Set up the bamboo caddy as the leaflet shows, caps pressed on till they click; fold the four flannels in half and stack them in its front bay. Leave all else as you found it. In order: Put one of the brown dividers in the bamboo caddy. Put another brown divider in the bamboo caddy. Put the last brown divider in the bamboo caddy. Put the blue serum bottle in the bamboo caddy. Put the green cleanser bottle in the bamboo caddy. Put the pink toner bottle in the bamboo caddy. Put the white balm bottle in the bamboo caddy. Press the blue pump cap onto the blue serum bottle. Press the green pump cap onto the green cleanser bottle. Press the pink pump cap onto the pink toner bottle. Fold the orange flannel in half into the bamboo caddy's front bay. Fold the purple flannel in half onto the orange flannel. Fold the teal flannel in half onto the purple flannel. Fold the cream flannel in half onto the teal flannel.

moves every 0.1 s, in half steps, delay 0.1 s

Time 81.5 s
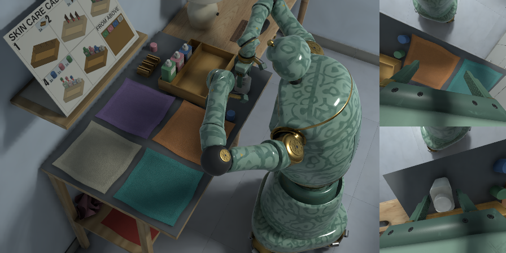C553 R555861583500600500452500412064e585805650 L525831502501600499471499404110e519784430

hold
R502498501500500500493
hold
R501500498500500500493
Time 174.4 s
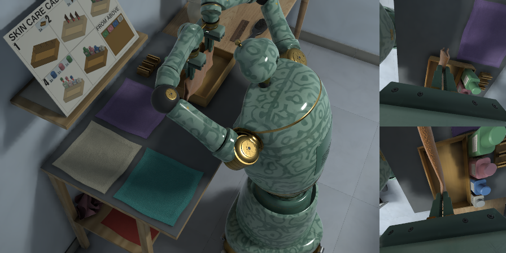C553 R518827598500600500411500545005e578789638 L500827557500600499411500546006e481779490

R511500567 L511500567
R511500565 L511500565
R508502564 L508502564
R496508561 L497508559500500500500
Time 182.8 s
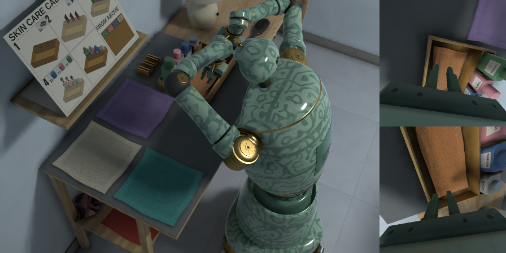C553 R533851614477597512414474544021e606809646 L515851574477597512414474544020e488786507

L500496500
hold
hold
R492498483499500498530e479484501 L490498483499500498530
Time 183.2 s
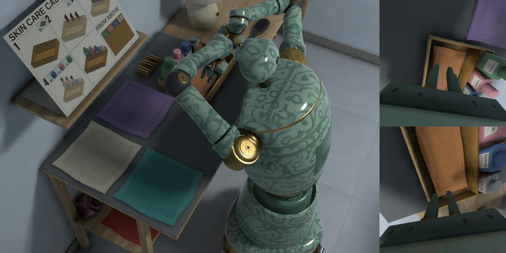C553 R533850614477597512414474544021e606809646 L515850574477597512414474544020e488785507

R480496466497500495500 L478496465497500495500
R468494448496500493500 L468496448496500493500
R465496437494500490500 L463496438494500492500
R458496431494500490500 L457496430494500490500
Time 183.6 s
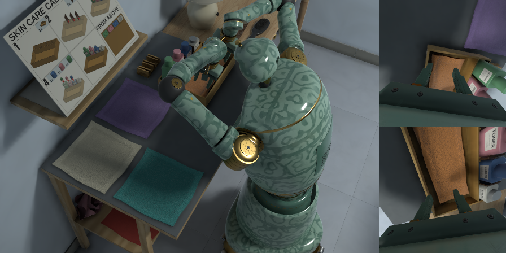C553 R527849604482598509413480544051e592803646 L509849564482598509413480545050e482785497

R454494424495500488500 L452494423495500488500
R453494421495500488500 L450494422493500488500
R454496424494500490500 L452496423492500490500
R454504425494500492500 L452502425494500492500
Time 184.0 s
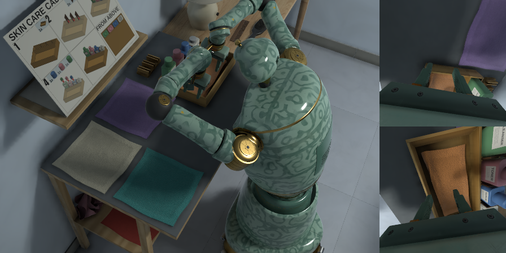C553 R519848589490599506411488545051e575799641 L500848549490599506412488546050e475787484

R451508427495500495500 L449508426494500492500
R449514426497500495500 L447514426495500495500
R449516428497500495500 L447516426495500495500
R447516428497500495500 L447516426
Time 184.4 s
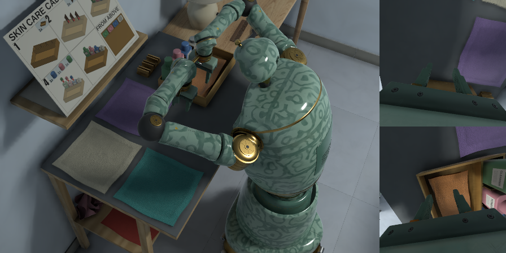C553 R508851573495600503411494546051e555799632 L489851533495600503411494546050e469791466

R446516430497500497500 L449516428497500495500
R447518434497500497500 L448516430495500495500
R445518442497500497500 L446516440
R437518473 L438518467496498499500
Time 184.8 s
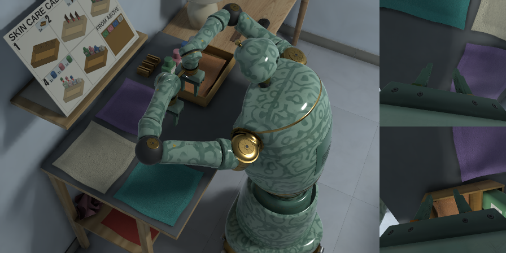C553 R496855558500600501411499546051e540801619 L478854518499600500411499546050e468798448

R428518506498498499500 L430520498498498499500
R422518529 L425520523
R420518536499498502500 L422520535500498500500
R419518540 L422518537
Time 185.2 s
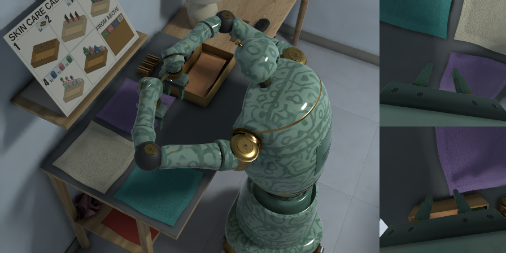C553 R479860560501600500411501545051e532804609 L460859520501600499411501545050e467805448

R418516542501498504500 L421518539499498502500
R418514544 L421516541
R419510547 L425510542
R426506544 L429508541
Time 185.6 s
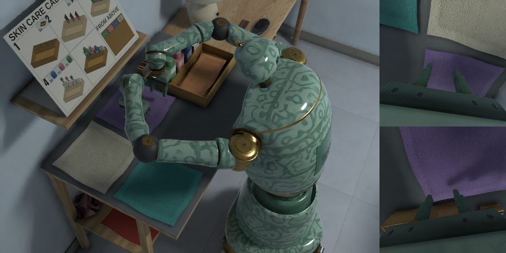C553 R461863568501600500410501544051e527807599 L443863528501600499410502544050e465809459

R436504539 L439506535
R450504532 L453504527
R465502524 L468502520
R482498514 L484498514
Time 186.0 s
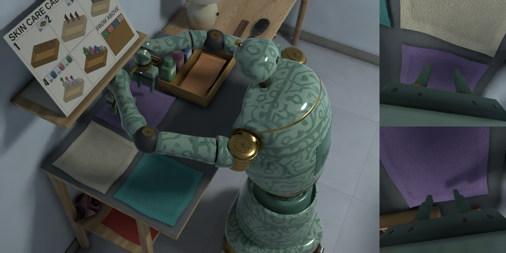C553 R451865573501600499410501544051e522809588 L433864533501600499410501544050e465811468

L496498507
R499498504
hold
R500498500502500501500
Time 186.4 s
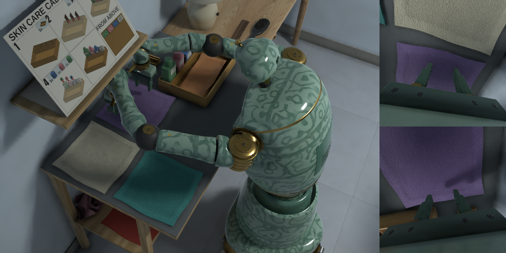C553 R449864574500600499410501544051e521811584 L431864534500600499410500544050e465812470

hold
R502500501 L500500500
R504512499 L500514500500502500500
R507526498500502500500 L502528501
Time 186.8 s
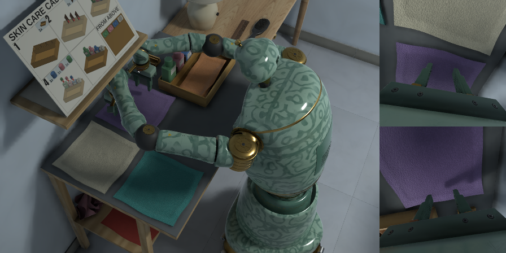C553 R450866574500600500410500544051e521811585 L431866534500600499411500545050e465812470

R507534496500504500500 L502534499500504500500
R507530498499504502500 L501532498
R505518497 L502520499
R502506501500502500500
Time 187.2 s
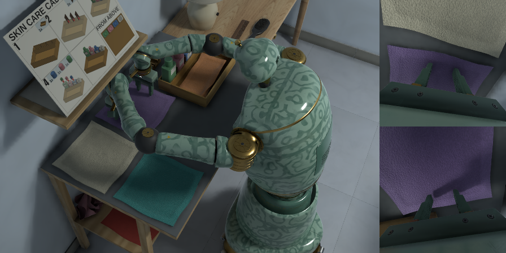C553 R451872574500600500411500546051e522813588 L431872534500600499411500546050e465816470

hold
hold
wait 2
R502496499
R502496501
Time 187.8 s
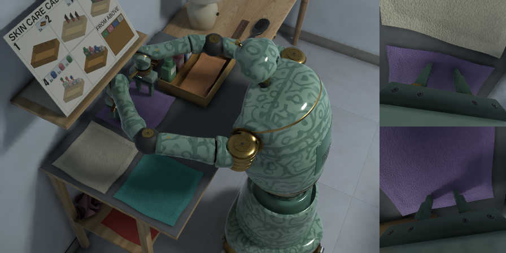C553 R451872574500600500412500547051e522814588 L431872534500600499411500546050e464816470

hold
hold
hold
L500500500
R502502499 L500502500
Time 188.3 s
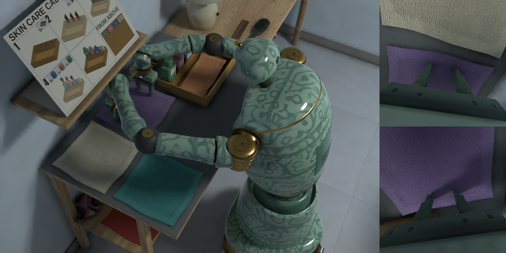C553 R451872574500600500412500547051e522814588 L431872534500600499411500546050e464816470

R502504499 L502504501
R500504500 L502504501
R500504500 L502504499
R502504499 L502504499
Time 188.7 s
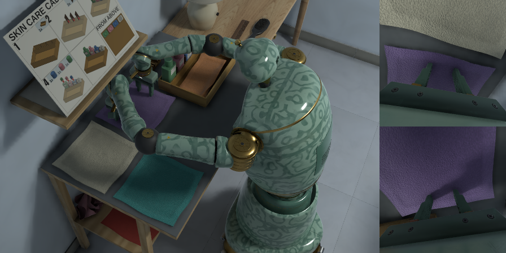C553 R451873574500600500412500547051e522814588 L431873534500600499411500546050e464817470

R502504501 L502506501
R500504500
R500504500 L502504499
hold
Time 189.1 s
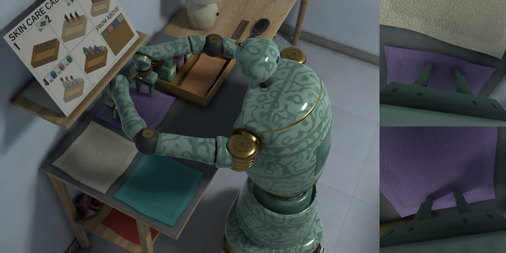C553 R451873574500600500412500547051e522815588 L431874534500600500411500546050e465817470

hold
R500504500500500500490 L502504501500502500490
R502504501500500500490 L502504501500502500490
R500502500500500500490 L501504498501500498490
R500504500500500500490 L500504500501500498490
